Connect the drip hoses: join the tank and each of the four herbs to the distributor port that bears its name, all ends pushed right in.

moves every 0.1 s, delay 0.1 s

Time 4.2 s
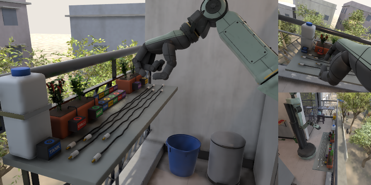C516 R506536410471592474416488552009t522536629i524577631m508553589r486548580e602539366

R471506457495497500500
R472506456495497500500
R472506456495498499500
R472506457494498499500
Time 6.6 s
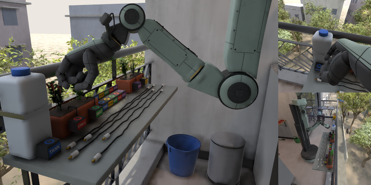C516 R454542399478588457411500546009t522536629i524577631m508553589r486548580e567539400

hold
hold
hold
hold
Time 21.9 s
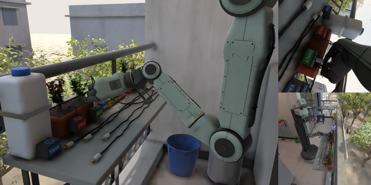C516 R455567461435541563430499428000t521547627i525566630m508553578r486550570e569580399

R500521501500494498500t505516492i504482489
R500524502499487498500m500500501
R500527503499484498500
R500530503500485497500t507517492i505480488
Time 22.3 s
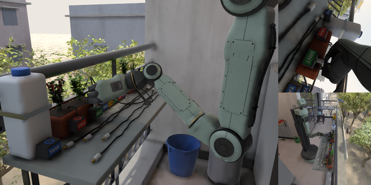C516 R455568461428540557437498422000t518548626i525567630m508553579r486550571e567580400

R500529502500490497500
Rt508518490i505479487
hold
Rt508519490i505478486r500500499
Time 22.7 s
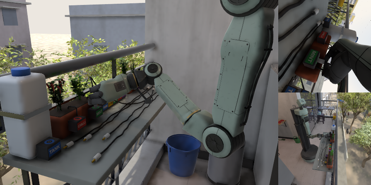C516 R455569461421540546449497414000t518548626i525568630m508553579r486550571e564580404

R499524500
R500515500t508520489i505477485m500500499r500501499
R500506500m500500498r500501498
R499499500t507518490i504479487m500500497
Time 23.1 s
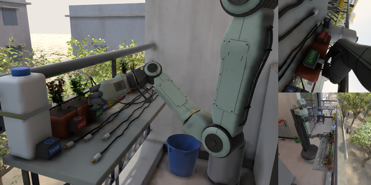C516 R455569461422542546449498414000t518548626i525567630m508553579r486550570e563580405

R500495499t507517491i504480488r500501498
R501495500t506516491i504481488
R501496500t505516491i503482488
Rt503510495i502489492m500500503r500499502
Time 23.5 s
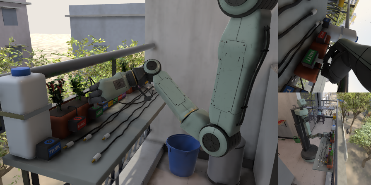C516 R455568461422543546449499414000t520547627i525565630m508553576r486552568e563580406

Rt502499500i500501498m500499508r500497507
Rt502491502i499510500m500499508r500499508
Rt501490502i499511501r500499507
Rt500491501i499509501m500500503r500499506
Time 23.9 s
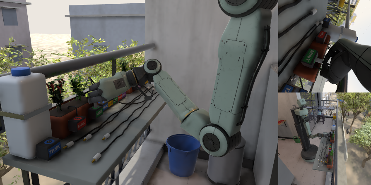C516 R455567461422542546449499414000t523544627i525568629m508552583r486549574e563580406

Rt499496500i499503500m500500505
Rt499500500
Rt500501500i500499500
hold
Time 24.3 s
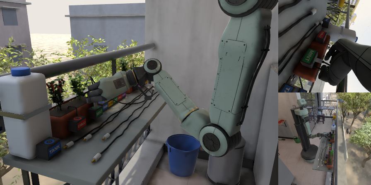C516 R455567461422542546449499414009t522536628i523577630m508552589r486548580e563580406

hold
R510499493t500499500i500501500
R519498487500501499500t500497500i500502500
R517498487498504496500t500494500i499506500
R511499491495507492500t500492501i499508500
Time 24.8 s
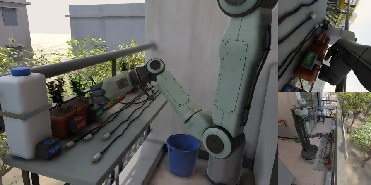C516 R459567458422543546449499414009t522536628i524577631m508552589r486548580e566580402

R507499492493510490500t500494500
R507499491492511489500
R508498489491511489500
R509498489490512490500t500499500
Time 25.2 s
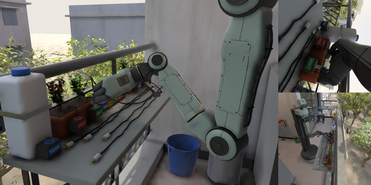C516 R464567454436557551437500422021t522528628i523585631m508552589r486548580e566580401

R508499489490512490500
R507499489490511490500
R506498489489511491500
R505499488489512492500
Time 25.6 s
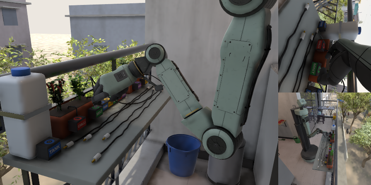C516 R468567449455573552424500435022t522528628i523585631m508552589r486548580e563580404

R505499488489512492500
R504499487488511492500
R503499487487511493500
R502500488487511494500
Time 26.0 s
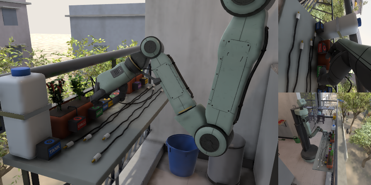C516 R471567443474586544414500449022t522528628i523585631m508552589r486548580e558580407

R503501489487511494500
R502502489487511494500
R502504490487512495500
R502505491487512496500
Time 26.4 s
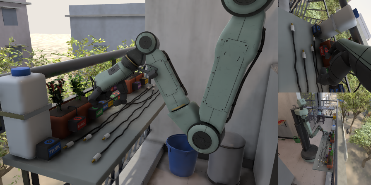C516 R473567438488595529406499465022t522528628i523585631m508552589r486548580e553579409

R502506492487511496500
R502507493486511497500
R502508494486511498500t500501500i500499500
R502510495486512498500i500498500
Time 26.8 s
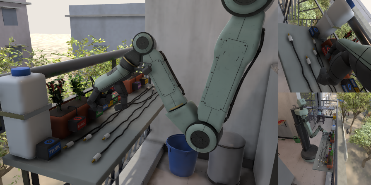C516 R474570433498599511402500483022t522528628i523585631m508552589r486548580e552579409

R501512495486512499500i500499500
R501513496487511500500t500504499i500496498m500500499r500500499
R502513497487511500500t500501500i500498500m500500501r501500500
R501512498486512501500t500503500i500496500m500500501
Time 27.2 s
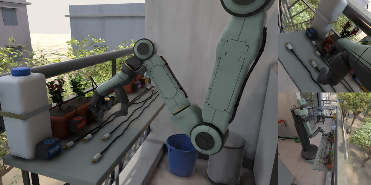C516 R475575430500599490400500500019t522529628i523583630m508552589r486548580e556579407

R501512499486512502500t500503501i500496501r500500501
R501512499487511502500i501496500
R501510500487511503500t500503500
R501509500487512503500t500503500i500499500
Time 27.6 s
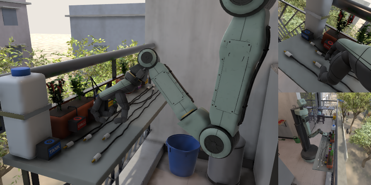C516 R475580429494595469402500518013t522533629i523578630m508552590r487548580e563580404

R501509500489510503500t500502499i500496499m500500498r500500499
R501507500492507503500t500507497i501491497m500500496r500500496
R501504500496504502500t500501500i500501500m499500500r500500499
Rm500500502r500500501
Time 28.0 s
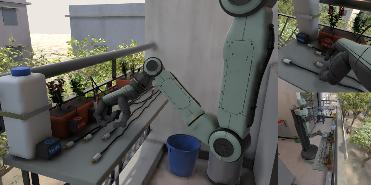C516 R475584428485588455405500532006t522537628i524573629m508552588r487549579e569580399

Ri499505502
hold
R499501499
R496505495
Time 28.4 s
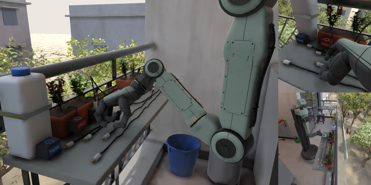C516 R475584428484588455406500534009t522537629i523577631m508552590r487549579e569580398

R493510492500500499500
R494513493
R497513496501501500500
R504508496
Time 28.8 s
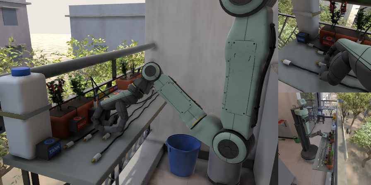C516 R473589425484588455406501534009t522537629i523577631m508552590r487549579e572580397

R509502496
R511499496500500500500
R511500496
R511500496
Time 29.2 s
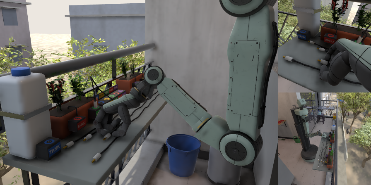C516 R476590424484588456406500534009t522537629i523577631m508552590r487549579e575580394

R512500496
R512500496
R511500495
R511500495
